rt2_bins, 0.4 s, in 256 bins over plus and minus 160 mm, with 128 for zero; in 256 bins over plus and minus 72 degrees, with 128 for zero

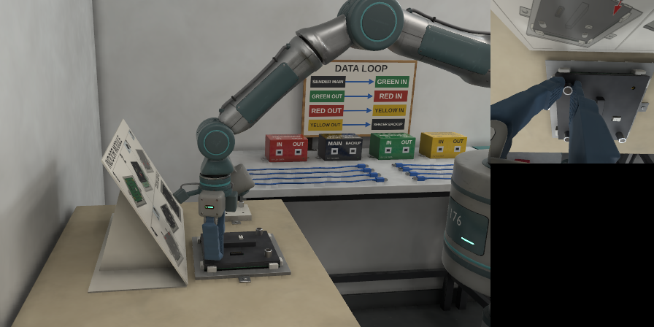R 721 -22 37, 0 0 -100, -29 -96 0, 15. Base. Camera 822 932 498, -16 -95 -27, -99 16 2

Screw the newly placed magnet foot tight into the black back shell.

0 127 129 128 128 127 96 224 128 128 128
